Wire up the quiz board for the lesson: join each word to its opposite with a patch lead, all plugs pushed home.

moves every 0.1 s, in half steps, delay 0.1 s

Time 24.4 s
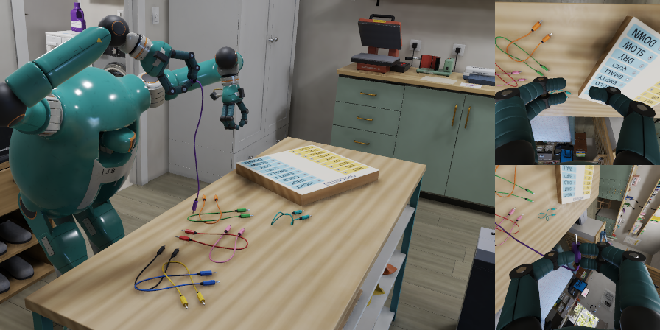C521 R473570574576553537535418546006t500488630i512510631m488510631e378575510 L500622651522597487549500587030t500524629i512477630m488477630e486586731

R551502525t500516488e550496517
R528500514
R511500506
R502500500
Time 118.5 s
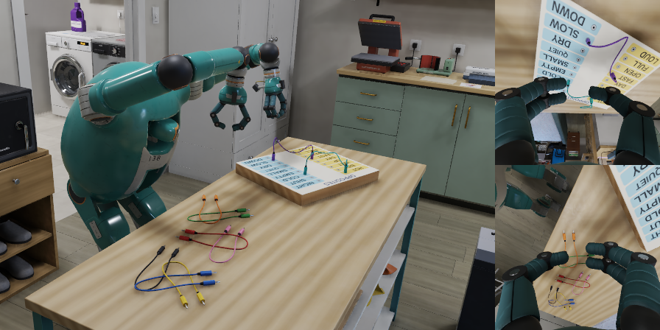C521 R491623643492600499599509513023t500479630i512519631m488519631e457566580 L535622692522597488548500588029t500524630i512478631m488477630e508581771

B501477500
B501480500
B501484500
B501488500
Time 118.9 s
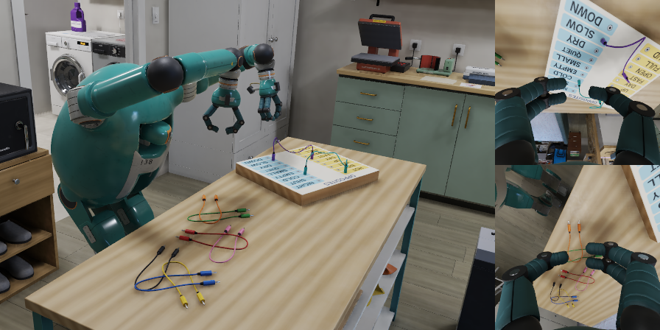C521 R487623634492600499599508513023t500479630i512519631m488519631e452566571 L530622682523597488548500588029t500524630i512478631m488477630e504581762

B500492500
hold
hold
hold
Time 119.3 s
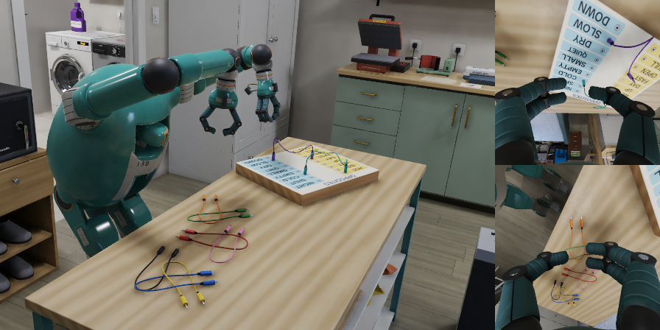C521 R485623630492600499599508513023t500479630i512519631m488519631e451566567 L529622679523597488548500588029t500524630i512478631m488477630e502581758

hold
L500500500
hold
hold
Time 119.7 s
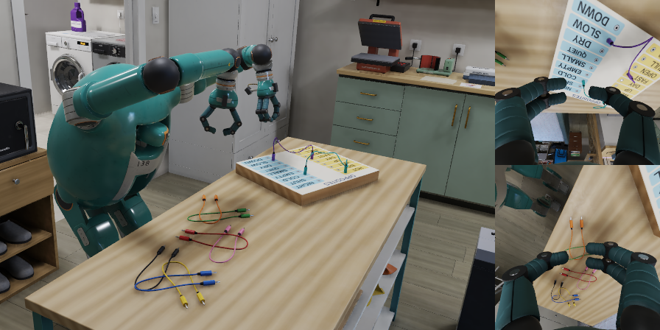C521 R485623631492600499599509513023t500479630i512519631m488519631e451566567 L529622679522597488548500588029t500524630i512478631m488477630e502581758

R500518500
R500538500
R500564500
R498586500
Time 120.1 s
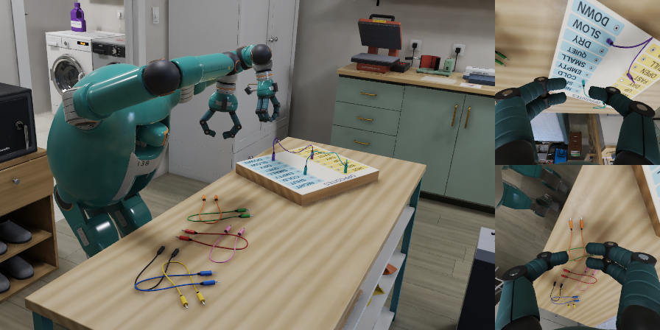C521 R485625631492600499599509513023t500479630i512519631m488519631e451568567 L529622680522597488548500588029t500524630i512478631m488477630e502581758

R498596498e513544492
R500596498e515542496
R500596500
R498596502
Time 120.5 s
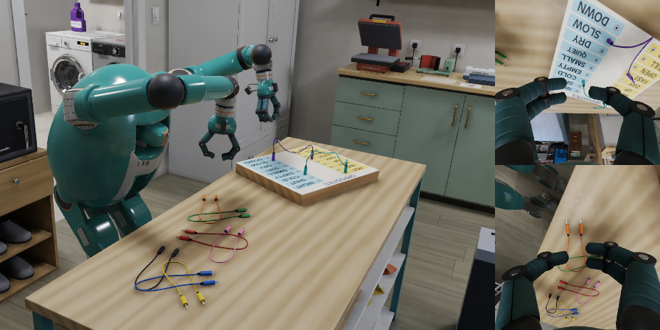C521 R485646630492600499599509513023t500479630i512519631m488519631e454577566 L529622679522597488548500588029t500524630i512478631m488477630e502582758

R500588500
R500582498
R500558500
R500534500
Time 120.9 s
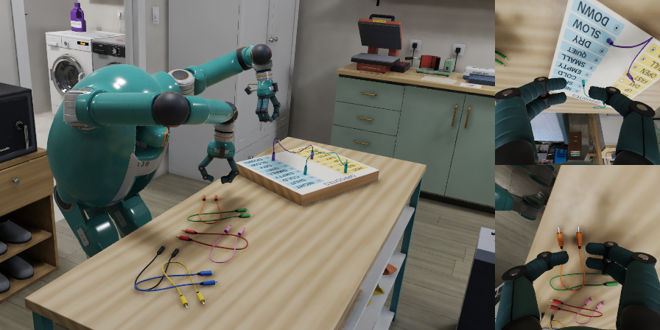C521 R485666630491600499599509513023t500479630i512519631m488519631e457589566 L529622680523597488548500588029t500524630i512478631m488477630e502582758

R500516500
hold
hold
R500500500
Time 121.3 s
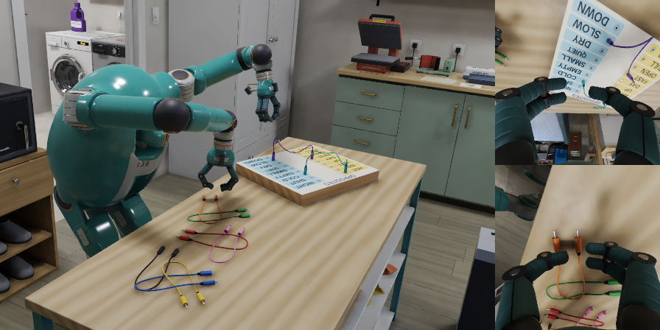C521 R485670631492600499599508513023t500479630i512519631m488519631e458592566 L529622680522597488548500588029t500524630i512478631m488477630e502582758

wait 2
R500516500e501500504
R500530498
R500532498
R498528498
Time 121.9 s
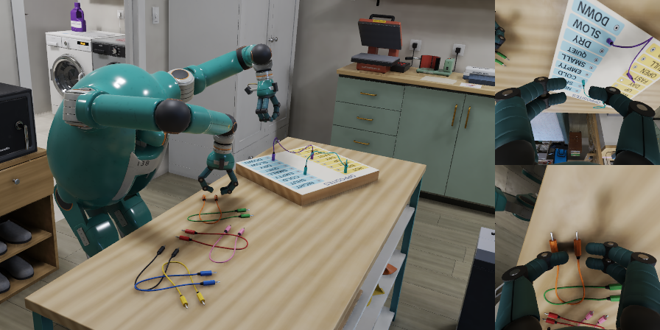C521 R485675630491600499599509513023t500479630i512519631m488519631e458593567 L529622680522597488548500588029t500524630i512478631m488477630e502581758

R500520500500498500500
R500516500
R500514500
R500512500
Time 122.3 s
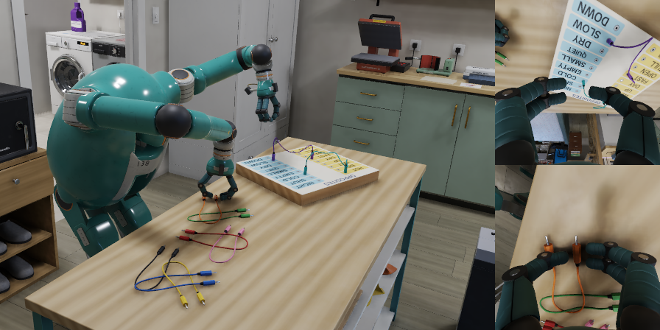C521 R485679630491600499599509514023t500479630i512519631m488519631e459596567 L529622680522597488548500588029t500524630i512478631m488477630e502581758

R500508500
R498508500
hold
hold
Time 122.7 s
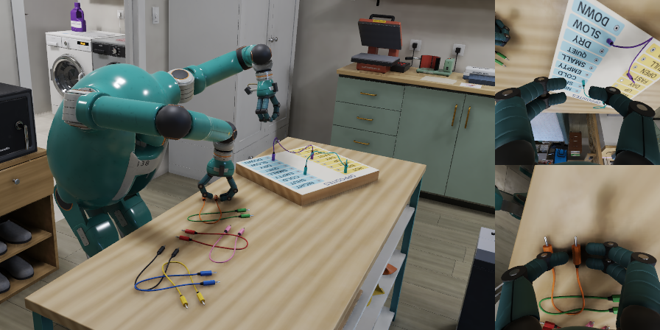C521 R485679630491600499599509514023t500479629i512519631m488519631e459597567 L529622680522597488548500588029t500524630i512478631m488477630e502581758

R500506500t500505500i500494499m500495500
R500504500
Rm500495500
R498504500t500504501i500495500m500495500
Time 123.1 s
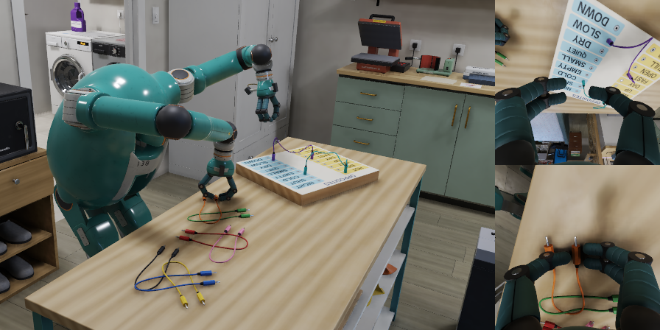C521 R485679630491600499599510514015t500483629i512514630m488515631e459597567 L529622680522597488548500588029t500524630i512478631m488477630e502581758

Ri500495501m500495500
Rt500503501m500495500
Rt500504500i500495500m500495500
Rt500499500i500499500m500499500
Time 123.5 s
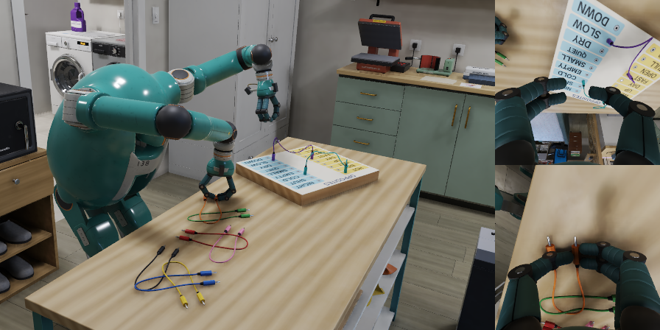C521 R485679630491600499599509514008t500486629i512510631m488511631e459597567 L529622680522597488548500588029t500524630i512478631m488477630e502581758

Rt500503498i500497498m500498498
hold
R498498500t500504498i500497498m500497498
R498488500m500497499
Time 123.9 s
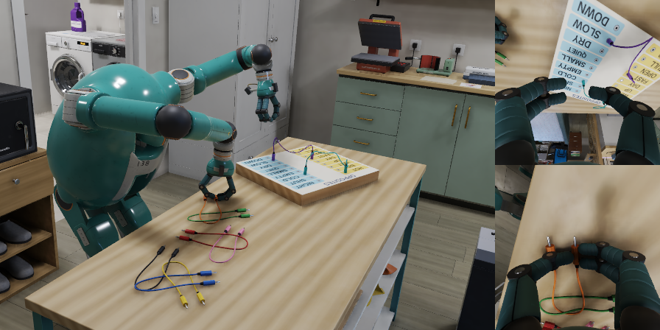C521 R485679630491600499599509514006t500486629i512509631m488510630e459597567 L529622680522597488548500588029t500524630i512478631m488477630e502581758

R499468496503498494500
R497450490505496491500
R494436467506494487500
R488426440506492485500t500505497i500496498m500496498
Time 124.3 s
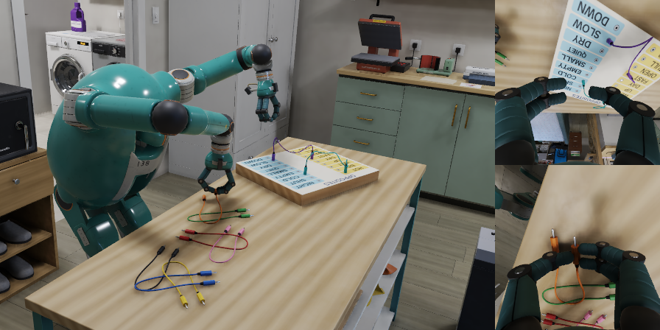C521 R484671629496600501599504516006t500486629i512509631m488509630e457593564 L529622680522597488548500588029t500524630i512478631m488477630e502581758

R485420413508490483500e417444410
R481420397509488481500t500506497i500495498
R478416388509488479500
R477414386507488479500t500508496i500494497m500495497
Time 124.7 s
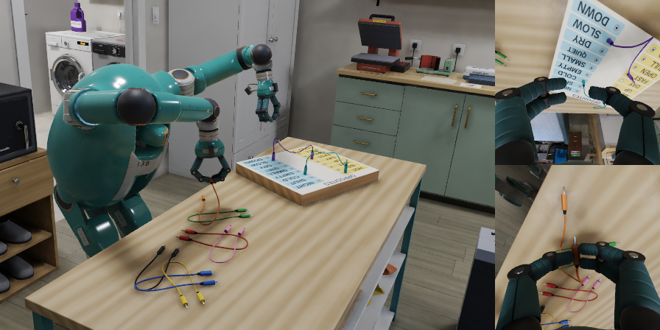C521 R481654609510599507596488524006t500486629i512509631m488509630e439582545 L529622680522597488548500588029t500524630i512478631m488477630e502581758

R478410392507488477500
R480408407507486475500t500509495i500493496m500493497
R485404429508486473500
R492404455508486473500e403480487
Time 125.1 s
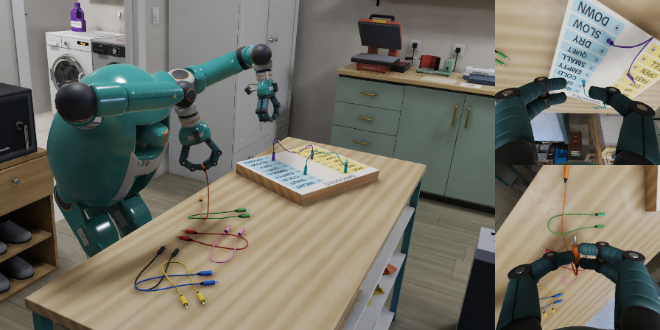C521 R478636589526596514591471531006t500487630i512509631m488509630e408577529 L529622679522597487548500588029t500524630i512478631m488477630e502581758

R495404479506486473500t500510494i500492496m500492496
R497404494504488470500
R498406498504488470500t500511493i500491495m500491495
R498408498504488470500
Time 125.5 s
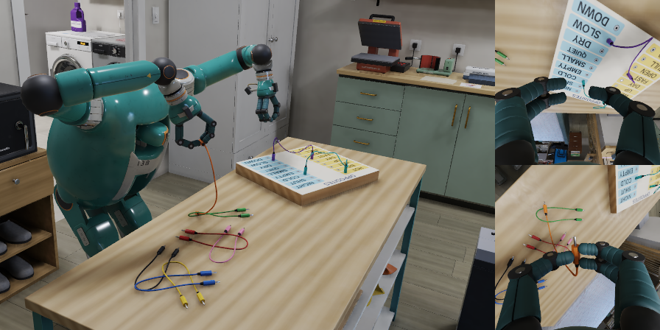C521 R477612583546586523577449538006t500487630i512509631m488509631e390573528 L529622680522597488548500588029t500524630i512478631m488477630e502581758

R498410500504488470500t500512492i500490494
R500414500504488472500t500513492m500490495
R500418500504490472500
R498424500503492474500t500514491i500489494m500489494
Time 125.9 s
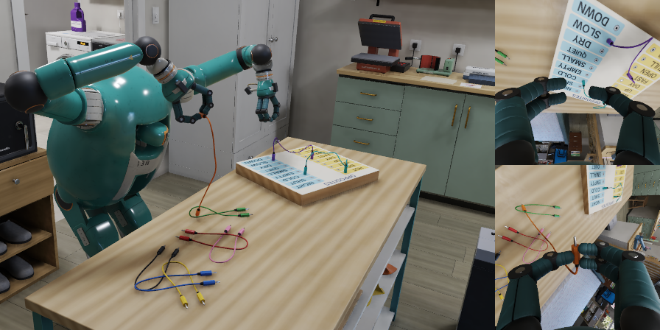C521 R477595583559575529562434542006t500487630i512509631m488509631e381572528 L529622680522597488548500588029t500524630i512478631m488477630e502581758

R498430498501492476500
R500436498501492476500
R500444500501494478500t500515490i500488493m500488493
R498454500500496482500
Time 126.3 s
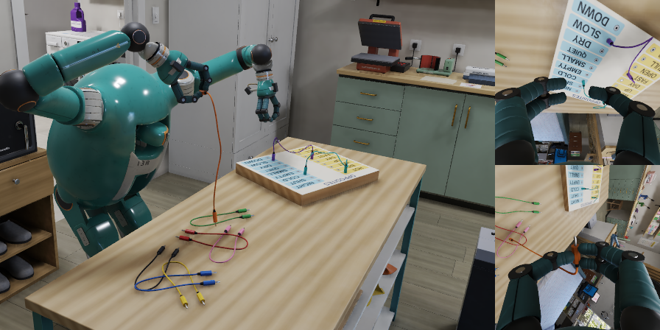C521 R477577583572561535544422545005t500487630i512509631m488509631e376572529 L529622680522597488548500588029t500524630i512478631m488477630e502581758

R500464500500496486500t500516489i500487493m500487492
R500474500499496490500
R500486500501498494500
hold
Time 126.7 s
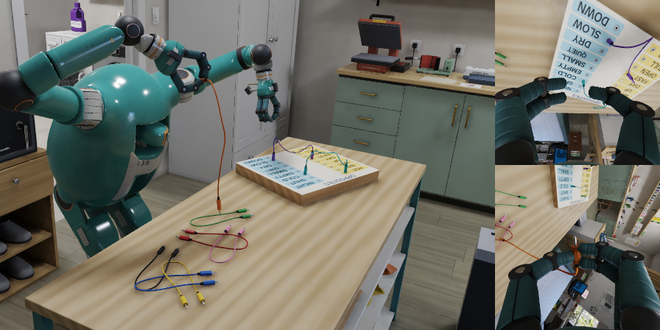C521 R477570583576554537535418546005t500487630i512509631m488509631e373572529 L529622680522597488548500588029t500524630i512478631m488477630e502581758

hold
hold
hold
hold
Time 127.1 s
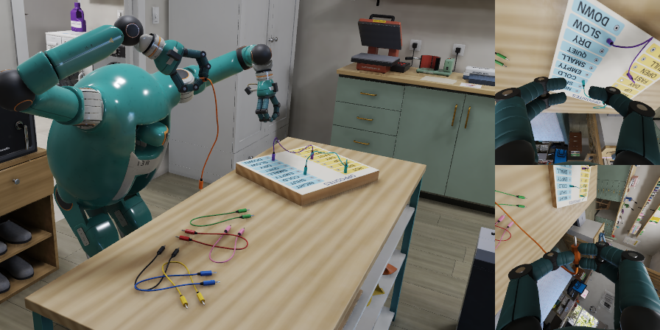C521 R477570583576553537535418545005t500487630i512509631m488509631e373572529 L529622680522597488548500588029t500524630i512478631m488477630e502581758

hold
hold
hold
hold
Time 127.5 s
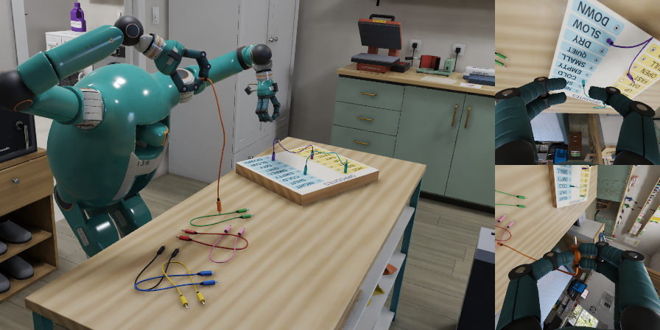C521 R477570583576553537535418545005t500487630i512509631m488509631e373572529 L529622680522597488548500588029t500524630i512478631m488477630e502581758

hold
hold
hold
hold
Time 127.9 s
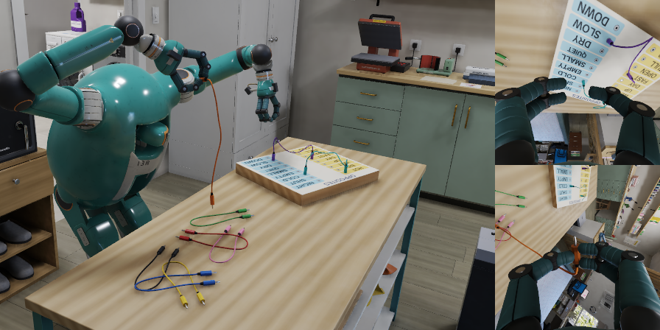C521 R477570583576553537535418545005t500487630i512509631m488509631e373572529 L529622680522597488548500588029t500524630i512478631m488477630e502581758

hold
hold
Rt500516488i500487492
hold
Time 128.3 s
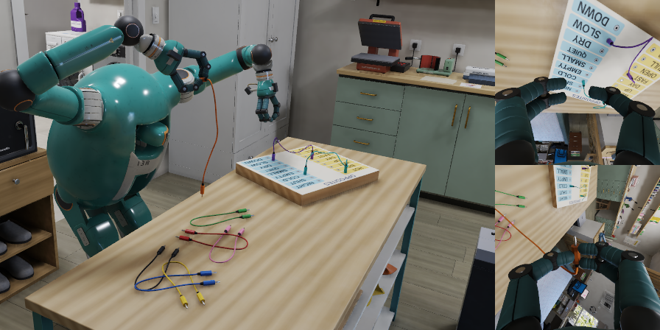C521 R477570583576553537535418545005t500487630i512509631m488509631e373572529 L529622680522597488548500588029t500524630i512478631m488477630e502581758

hold
hold
hold
hold
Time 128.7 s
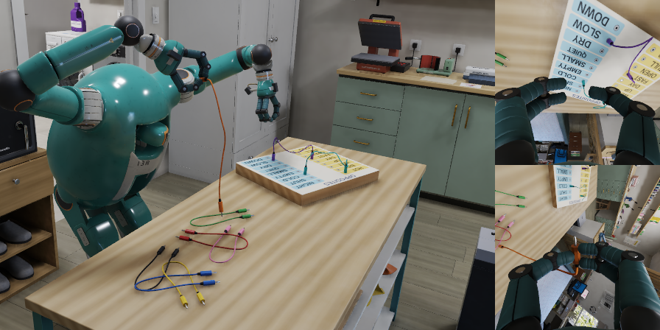C521 R477570583576553537535418545005t500487630i512509631m488509631e373572529 L529622680522597488548500588029t500524630i512478631m488477630e502581758

hold
hold
hold
hold
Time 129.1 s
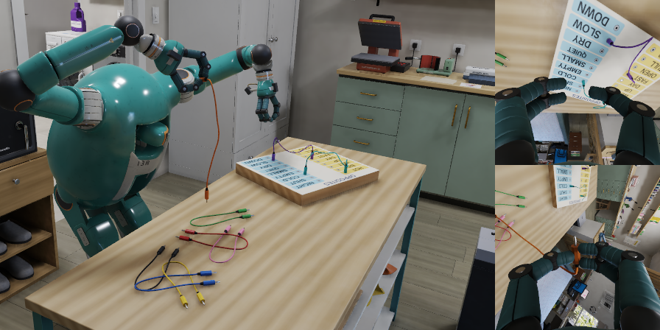C521 R477570583576553537535418545005t500487630i512509631m488509631e373572529 L529622680522597488548500588029t500524630i512478631m488477630e502581758

hold
hold
hold
hold
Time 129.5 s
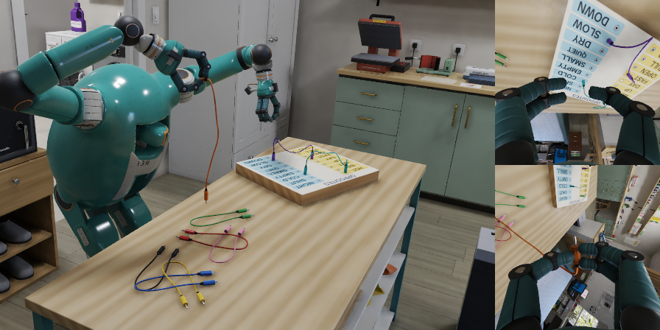C521 R477570583576553537535418545005t500487630i512509631m488509631e373572529 L529622680522597488548500588029t500524630i512478631m488477630e502581758

hold
hold
hold
hold
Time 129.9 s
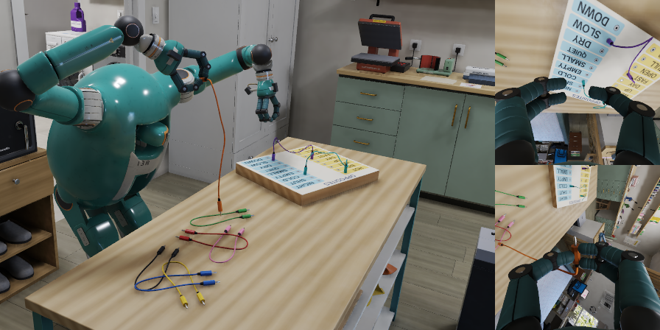C521 R477570583576553537535418545005t500487630i512509631m488509631e373572529 L529622680522597488548500588029t500524630i512478631m488477630e502581758

hold
hold
hold
hold
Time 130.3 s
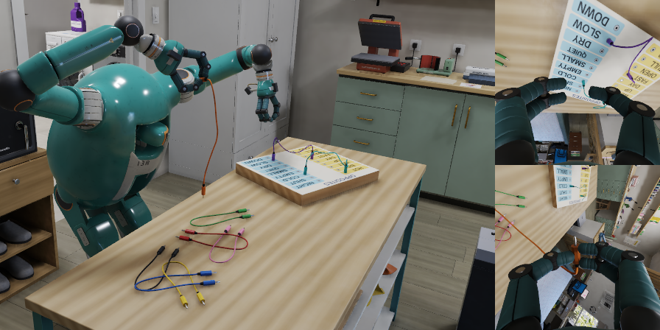C521 R477570583576553537535418545005t500487630i512509631m488509631e373572529 L529622680522597488548500588029t500524630i512478631m488477630e502581758

hold
hold
hold
hold
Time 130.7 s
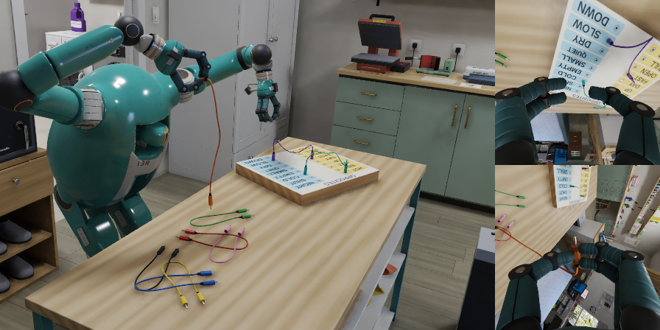C521 R477570583576553537535418545005t500487630i512509631m488509631e373572529 L529622680522597488548500588029t500524630i512478631m488477630e502581758

hold
hold
hold
hold
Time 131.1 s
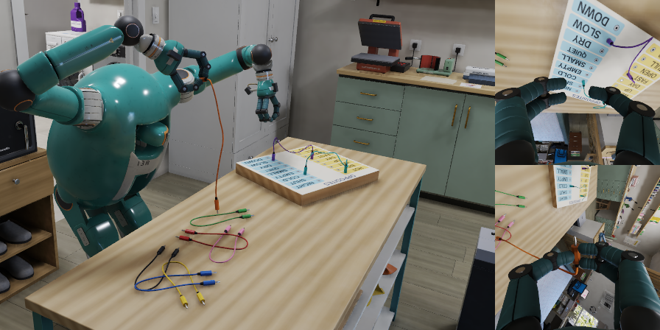C521 R477570583576553537535418545005t500487630i512509631m488509631e373572529 L529622680522597488548500588029t500524630i512478631m488477630e502581758

hold
Rt500517487i500487493
hold
hold
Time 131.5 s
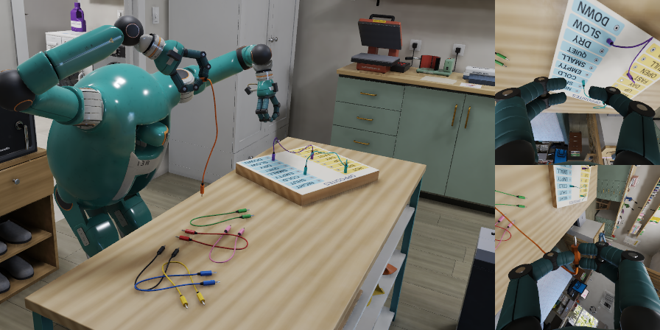C521 R477570583576553537535418545005t500487630i512509631m488509631e373572529 L529622680522597488548500588029t500524630i512478631m488477630e502581758

hold
hold
hold
hold
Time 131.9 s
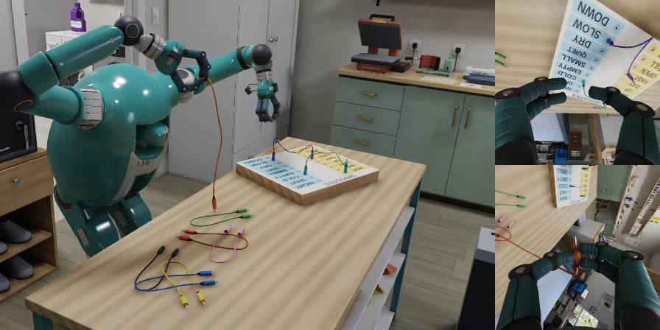C521 R477570583576553537535418545005t500487630i512509631m488509631e373572529 L529622680522597488548500588029t500524630i512478631m488477630e502581758

hold
hold
hold
hold
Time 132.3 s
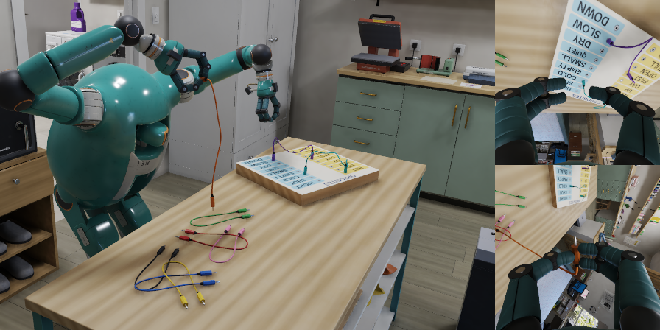C521 R477570583576553537535418545005t500487630i512509631m488509631e373572529 L529622680522597488548500588029t500524630i512478631m488477630e502581758

hold
hold
hold
hold
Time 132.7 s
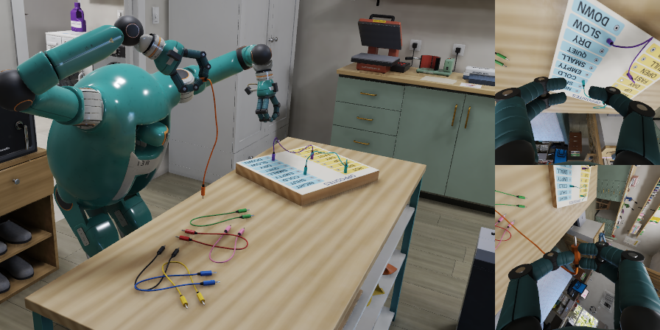C521 R477570583576553537535418545005t500487630i512509631m488509631e373572529 L529622680522597488548500588029t500524630i512478631m488477630e502581758

hold
hold
hold
hold
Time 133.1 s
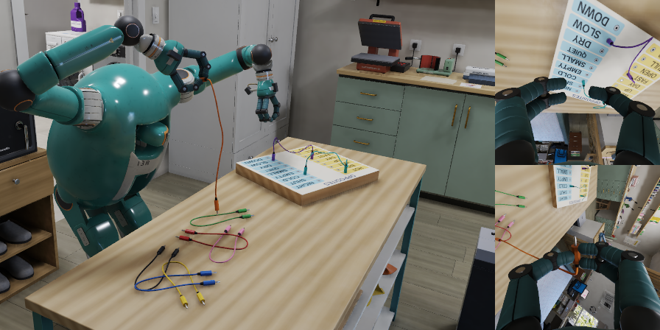C521 R477570583576553537535418545005t500487630i512509631m488509631e373572529 L529622680522597488548500588029t500524630i512478631m488477630e502581758

hold
hold
hold
hold
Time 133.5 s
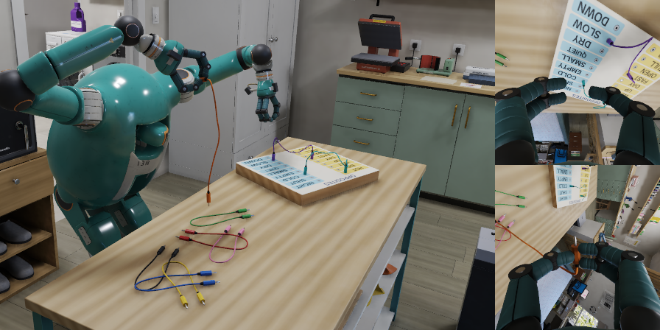C521 R477570583576553537535418545005t500487630i512509631m488509631e373572529 L529622680522597488548500588029t500524630i512478631m488477630e502581758

B500502500
B500505500
B500509500
B499514500
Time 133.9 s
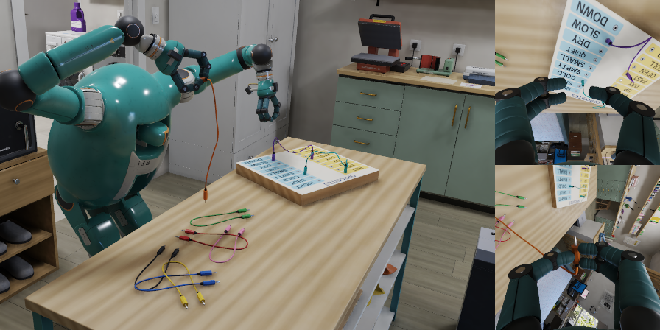C521 R477570584576553537535418545005t500487630i512509631m488509631e373572530 L529622681523597488548500588029t500524630i512478631m488477630e502581759

B499518500
B499522500
B499525499
B499528499
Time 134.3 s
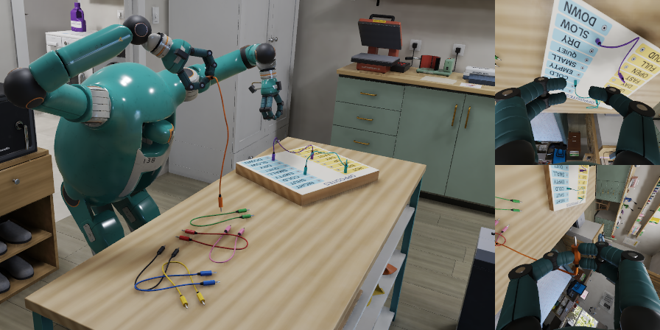C521 R481570592576553537535418545005t500487630i512509631m488509631e377572537 L533622688523597488548500588029t500524630i512478631m488477630e505581766

B499531500
B499533500
B499535500
B499536499
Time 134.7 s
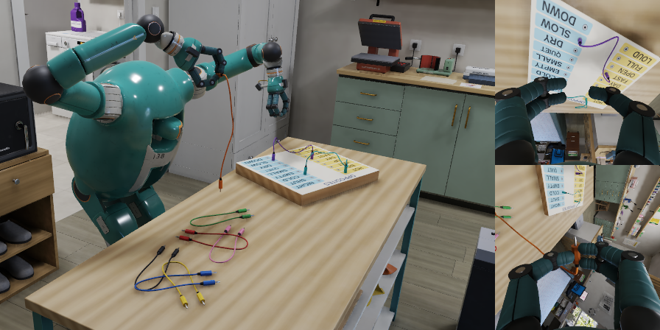C521 R486570602576553537535418545005t500487630i512509631m488509631e382572548 L539622698522597488548500588029t500524630i512478631m488477630e512581777

B499537499
B499538500
B499538500
B499538500
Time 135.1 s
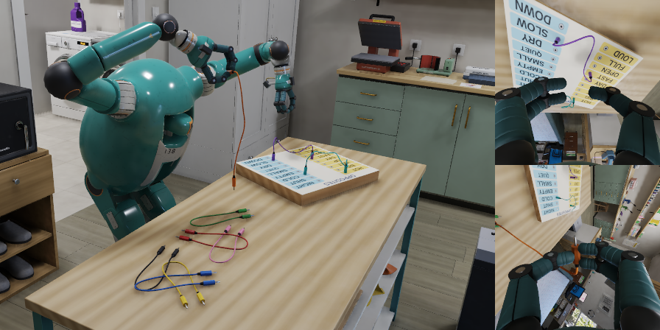C521 R495570618576553537535418545005t500487630i512509631m488509631e390572563 L547622714522597488548500587029t500524630i512478631m488477630e519581792

B499537499
B499535499
B499532500
B498530500
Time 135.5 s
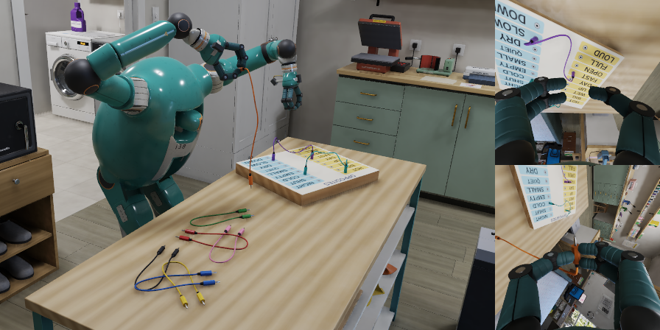C521 R502570633576553537535418545005t500487630i512509631m488509631e397572577 L554622728522597487549500587029t500524630i512478631m488477630e527581806

B499528500
B499525499
B499521500
B499517500
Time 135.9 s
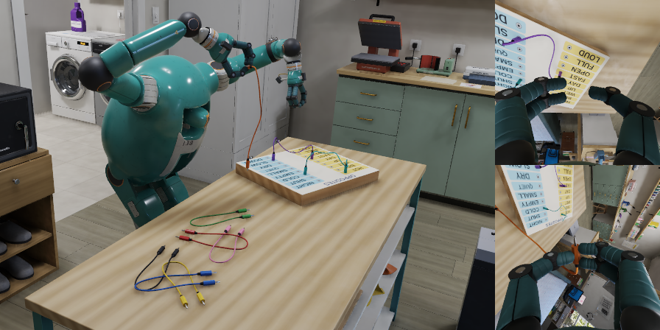C521 R506570642576553537535418545005t500487630i512509631m488509631e402572588 L559622738522597487549500587029t500524630i512478631m488477630e532581817

B500513500
B500510500
B500505500
hold
